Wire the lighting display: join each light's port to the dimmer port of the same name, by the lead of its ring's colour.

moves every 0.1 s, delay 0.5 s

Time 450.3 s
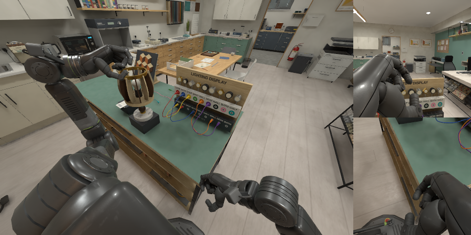C542 R523622282455585475479517596015t517526606i517568608m507544574r490540566l478539560e595619220 L461535351587549498464562430010t517471607i518436608m506457574r490460566l479461560e424603323 E537541

L503499500
R501499498
hold
hold
hold
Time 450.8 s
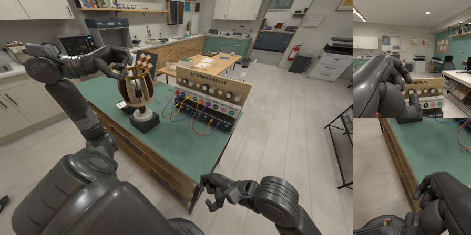C542 R523622281455585475479517596015t517526606i517568608m507544574r490540566l478539560e595619219 L461535351587549497464561430010t517471607i518436608m506457574r490460566l479461560e423603323 E537541

B497502498
B489509490
B477520478
B466530468
B460535464
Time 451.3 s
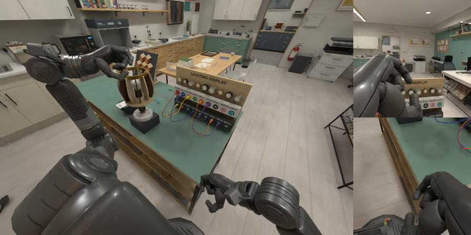C542 R523622281455585475479517596015t517526606i517568608m507544574r490540566l478539560e595619219 L462535351587549497464561430010t517471607i518436608m506457574r490460566l479461560e424603323 E537541

B460535463
B465530467
B474522476
B487512487
